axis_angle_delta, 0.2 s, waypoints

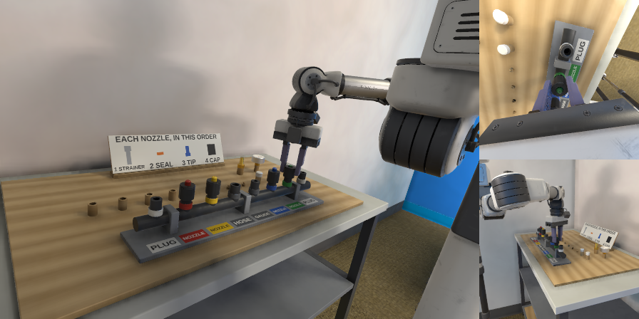R 532 -55 106, 0 0 -100, -88 -48 0, 28. Base. Camera 76 496 312, 74 -61 -28, -60 -79 14

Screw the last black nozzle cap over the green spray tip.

position: -0.2 0.0 -0.2; rotation: 0.00 0.00 -1.00 30.0; gripper: 2.1
base: 0.0 0.0 0.0
